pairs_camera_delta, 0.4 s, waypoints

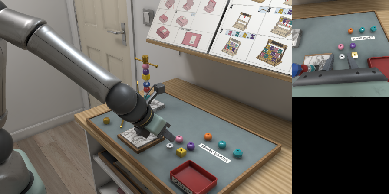R 60 114 779, 54 49 68, 62 33 -72, 42. Camera 525, -4 -90 -44

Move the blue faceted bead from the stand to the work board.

position x=-72 y=-49 z=-22 rotation rx=+0.0 ry=-0.1 rz=+0.1
